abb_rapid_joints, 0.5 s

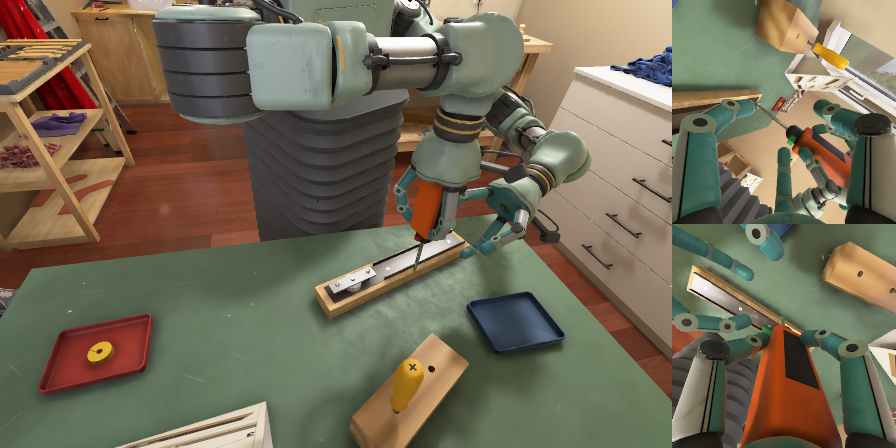R joints 100 32 -95 106 -116 107 -45, 476 -126 224, 0 0 -100, -9 -100 0, 41, tips 0 -26 145, 26 15 146, -25 15 146. L joints 57 24 -59 85 -90 68 -16, 522 -59 175, -9 -90 -42, 84 -29 45, 76, tips 0 46 146, 40 -23 146, -40 -23 147. Torso joints 350. Base. Camera 680 -503 558, -56 49 -66, 63 78 4
T_ROB_R: MoveAbsJ [100.1,31.8,-95.0,105.7,-116.0,106.7,-45.5], vmax, fine, tool0;
T_ROB_R: g_MoveTo 40.7;
T_ROB_R: Set_thumb [0.0,-25.9,145.3];
T_ROB_R: Set_index [26.0,14.9,145.9];
T_ROB_R: Set_middle [-25.4,14.5,145.9];
T_ROB_L: MoveAbsJ [56.9,24.4,-58.7,84.7,-89.8,68.3,-16.0], vmax, fine, tool0;
T_ROB_L: g_MoveTo 76.1;
T_ROB_L: Set_thumb [0.0,45.9,146.5];
T_ROB_L: Set_index [39.7,-22.9,146.3];
T_ROB_L: Set_middle [-40.2,-23.0,146.5];
Set_torso [350.1];
Set_base [0.0,0.0,0.0];

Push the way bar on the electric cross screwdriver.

T_ROB_R: MoveAbsJ [100.2,31.8,-95.0,105.7,-115.9,106.8,-45.5], vmax, fine, tool0;
T_ROB_R: g_MoveTo 25.7;
T_ROB_R: Set_thumb [0.0,-3.7,134.7];
T_ROB_R: Set_index [-8.0,-0.1,126.9];
T_ROB_R: Set_middle [7.6,-0.5,126.9];
T_ROB_L: MoveAbsJ [57.3,21.5,-59.7,84.3,-91.4,66.4,-13.1], vmax, fine, tool0;
T_ROB_L: g_MoveTo 75.8;
T_ROB_L: Set_thumb [0.0,45.2,145.9];
T_ROB_L: Set_index [39.6,-22.9,146.4];
T_ROB_L: Set_middle [-40.2,-22.9,146.6];
Set_base [0.0,-0.1,0.0];
